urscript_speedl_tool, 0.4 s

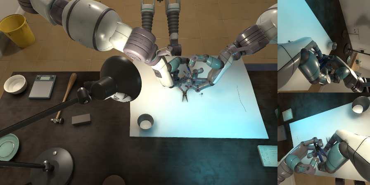R 160 590 433, 78 40 47, -9 83 -56, 27, tips 22 24 153, 22 89 155, 9 55 82. L 160 572 411, -100 1 4, 2 -82 57, 27, tips 25 -25 133, 25 -91 135, 9 -54 91. Camera 741, -4 87 50, 100 5 0

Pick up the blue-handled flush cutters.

speedl(in_tool([-0.017, -0.002, -0.011, 0.00, 0.00, 0.00]), a=5) # right
rq_move(229) # right
set_thumb([0.000, 0.000, 0.000]) # right
set_index([0.000, 0.000, 0.000]) # right
set_middle([0.000, 0.000, 0.000]) # right
speedl(in_tool([0.000, 0.000, -0.027, 0.00, 0.00, 0.00]), a=5) # left
rq_move(197) # left
set_thumb([0.000, 0.000, 0.000]) # left
set_index([0.000, 0.000, 0.000]) # left
set_middle([0.000, 0.000, 0.000]) # left
